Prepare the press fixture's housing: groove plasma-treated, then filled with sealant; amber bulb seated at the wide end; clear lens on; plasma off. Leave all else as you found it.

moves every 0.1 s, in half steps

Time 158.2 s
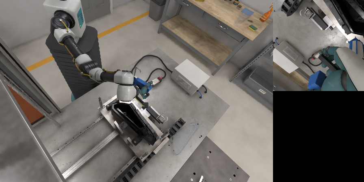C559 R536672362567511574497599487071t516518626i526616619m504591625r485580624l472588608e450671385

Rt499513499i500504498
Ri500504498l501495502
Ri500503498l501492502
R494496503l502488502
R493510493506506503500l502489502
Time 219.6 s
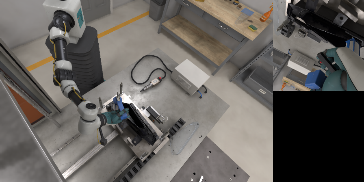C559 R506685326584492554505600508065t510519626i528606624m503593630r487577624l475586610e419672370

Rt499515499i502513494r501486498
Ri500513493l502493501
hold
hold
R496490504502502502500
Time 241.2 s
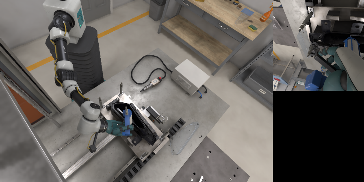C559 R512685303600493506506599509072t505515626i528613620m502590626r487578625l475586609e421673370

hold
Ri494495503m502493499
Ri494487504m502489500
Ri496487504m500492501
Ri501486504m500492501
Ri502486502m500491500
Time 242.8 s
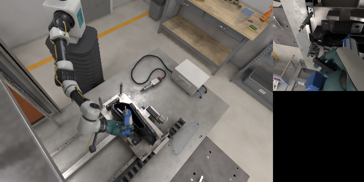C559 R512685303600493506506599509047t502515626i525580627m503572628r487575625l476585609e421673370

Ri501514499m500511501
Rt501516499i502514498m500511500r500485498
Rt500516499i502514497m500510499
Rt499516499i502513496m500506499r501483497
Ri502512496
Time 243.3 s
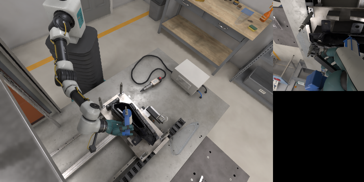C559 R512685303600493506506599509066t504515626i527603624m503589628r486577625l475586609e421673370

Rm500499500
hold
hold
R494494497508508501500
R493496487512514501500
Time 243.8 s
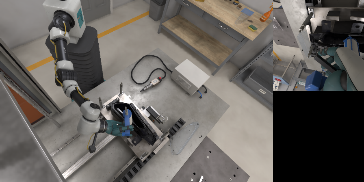C559 R512685301600493503507599510071t503515626i529613621m503589628r487577625l476586609e421672370

R495496491
R494496501508506501500
hold
hold
hold
hold
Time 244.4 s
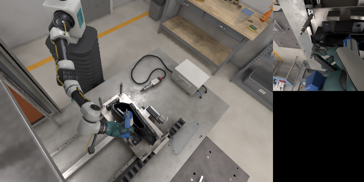C559 R512686299600493500507599512071t503515626i529613621m503589628r487577625l476586609e423672371

hold
R493492511
hold
hold
hold
Ri492487504m501487498
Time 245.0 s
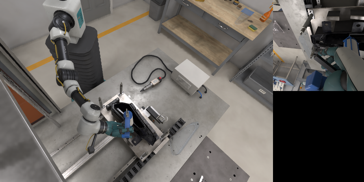C559 R512686300600493499507599512071t503515626i528612621m503588628r487577625l476586609e423672371

Ri493487504m500489500
Ri496487504m500489500
Ri502486503m500490500
Ri502486502m500489499
Ri501486501m500488497
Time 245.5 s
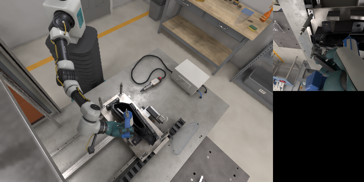C559 R512686300600493500507599512052t503515626i524588627m503574628r487576625l476586609e423672371

Ri499486500m500487496
R493492509i499486500m501487496
Rt502517499i499486499m501488496r500486498
hold
Ri498490499
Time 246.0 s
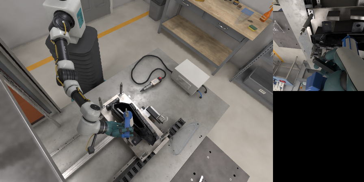C559 R512686299600493500507599512044t501514625i524576627m504568625r487573624l476584609e423672371

Ri498492500
Rm500493498
Ri501511500m500508500r500489498
Rt504518500i501513500m500509501
Ri502514500m501510501
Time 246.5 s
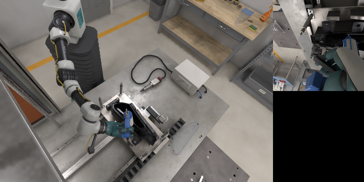C559 R512686299600493500507599512053t503514626i524588627m503575626r487576625l476586609e423672371

Ri502514498m502510500r500486498
Rt501516499i502514497m501510500r500484498
Rt500516499i502514496m499510499
Ri502513495m498508499r501483497
Rt499515499i501511496
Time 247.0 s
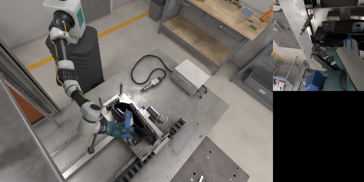C559 R512686299600493500507599512068t504515626i527608623m504589625r487577625l475586609e423672371

hold
hold
hold
R496494502506508501500
R497494494506512501500
R496494496506512501500
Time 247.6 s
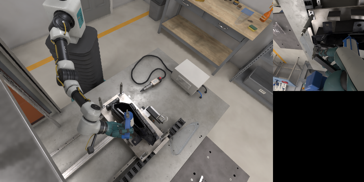C559 R512686298600493496507599513073t503515626i527615620m503591625r487577625l476586609e423672371

R496494504
hold
hold
hold
Ri494490504m501490500
Ri495488505m500493502
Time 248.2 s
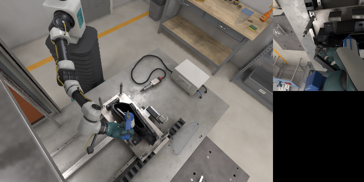C559 R512686297600494493507599513071t503515626i526613621m503589625r487577625l476586609e423672371

Ri497487505m499493502
Ri502486504m499493502
Ri502486503m500491500
Ri502486503m501490500
Ri501486502m501490499
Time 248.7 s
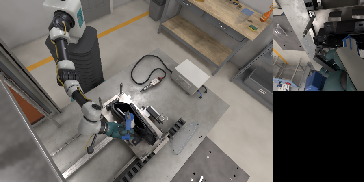C559 R512686297600494493507599513055t502515626i524593628m503575627r487576625l476586609e423672371

Ri501486501m501490499
Rt503517500i500488501m500490499r500486498
Rt504518500i500494501m500490498
hold
hold
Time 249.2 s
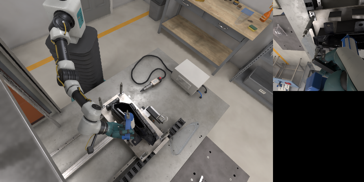C559 R512686297600494493507599513050t501513625i526587629m503569627r488573625l477584609e423672371

Ri499493501
Ri500499500m500508500
Ri502512498m500510501
Ri500514497m501510500
Rt502518500i496514496m501510500
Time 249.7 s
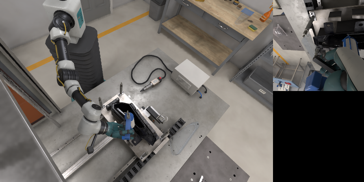C559 R512686297600494493507599513057t502514626i527595627m503576627r488575625l477585609e423672371

Rt500517499i494512496m500509499r500485497
Rt500516499i495511496m499510499r500484497
Rt499516499i500511495r501483497l503493501
Rt499515499i504509496r501482497
hold
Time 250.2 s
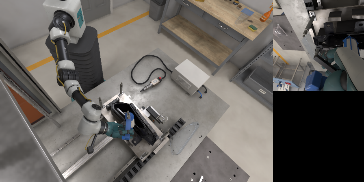C559 R512686297600494493507599513071t503515626i522611622m503590626r487577625l476586609e423672371

hold
R494494501508506499500
R493494493510510497500
R492494495510510497500
R494494503
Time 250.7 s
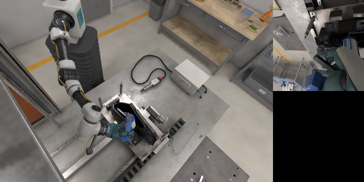C559 R512686295599492489509598515073t503515626i525615620m503590626r488577625l476586609e425671371

R493494509504502500500
hold
hold
Ri496489504m501488499
Ri497489504m500492501
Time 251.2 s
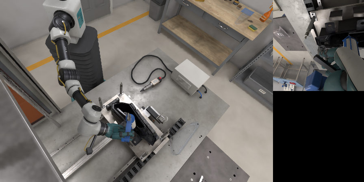C559 R512686294599493488509598515073t503515626i525615620m503590626r488577625l476586609e425672371

Ri499487505m500491501
Ri503486504m499492501
Ri505486503m500490500
Ri505485502m500490499
Ri503485502m501490499r500483497
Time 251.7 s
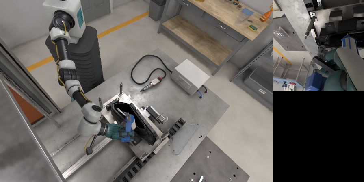C559 R512687294599493488509598515053t501514626i526590628m503573627r488576625l477586609e425672371

Rt502517500i500486501m501490499r500484497
Rt503517500i497486500m501489498r500485498
Rt505519500i496489500m500489497r500487498l501494501
hold
hold
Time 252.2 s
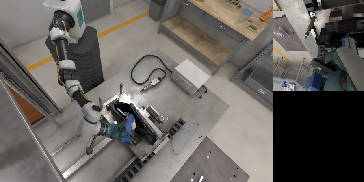C559 R512687294599493488509598515046t501513625i525580629m503568627r488573625l477584609e425672371

Ri501508500m500508501
Ri500505500m500510501
Ri501514498m501510501
Rt502518500i499514497m501510500
Ri498514496m500509499r500485497
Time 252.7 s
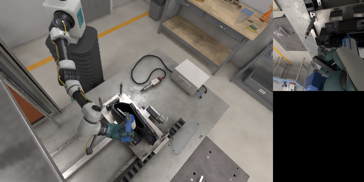C559 R512687294599493488509598515060t503514626i526598627m504580628r488576625l477586609e425672371

Rt500516499i497512496m499509499r500483497
Ri500511496m499507499
Rt499516499i503511496m500504500r501482497
hold
hold
